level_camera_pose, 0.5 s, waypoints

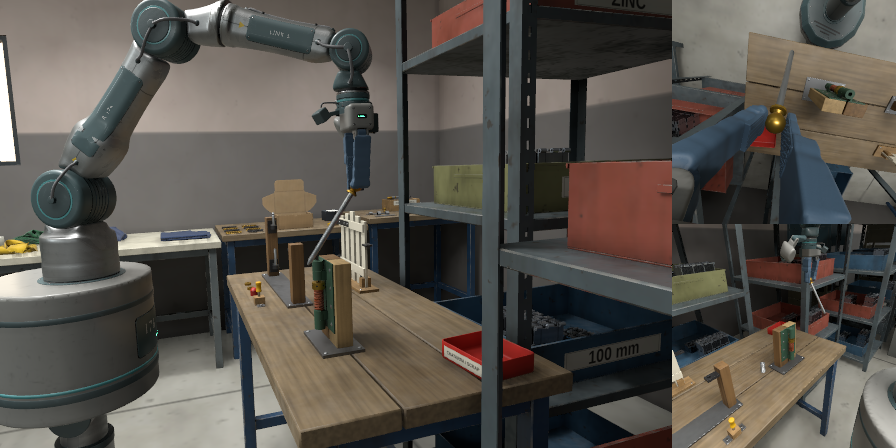R 38 34 910, 1 100 0, -21 0 98, 22. Camera 415, 0 12 99, 100 3 0
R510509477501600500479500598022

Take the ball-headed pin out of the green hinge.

R510540477501600500479500598000
